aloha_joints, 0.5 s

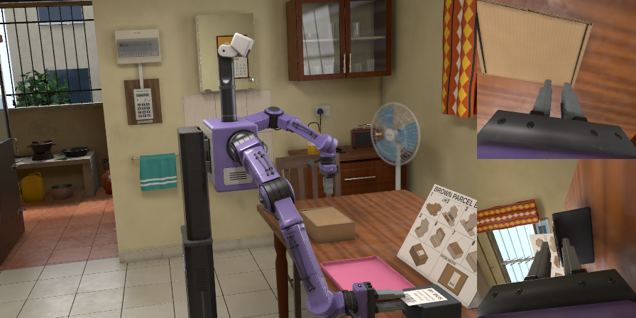R joints 20 74 83 45 120 -87 143, 377 -745 829, 98 -18 1, 1 0 -100, 24. L joints 102 33 66 100 -59 -84 87, 493 113 922, 0 0 -100, 1 100 0, 21. Torso joints 782. Base. Camera -240 -1903 1476, 16 97 -18, 98 -18 -6
[1.775, 0.583, 1.144, 1.746, -1.028, -1.465, 1.519, 0.22, 0.354, 1.297, 1.440, 0.783, 2.093, -1.516, 2.499, 0.26, 0.782, 0.000, 0.000, 0.000]

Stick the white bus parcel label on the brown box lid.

[1.775, 0.583, 1.144, 1.745, -1.027, -1.465, 1.519, 0.22, 0.374, 1.292, 1.435, 0.770, 2.069, -1.485, 2.496, 0.26, 0.782, 0.000, 0.000, -0.001]
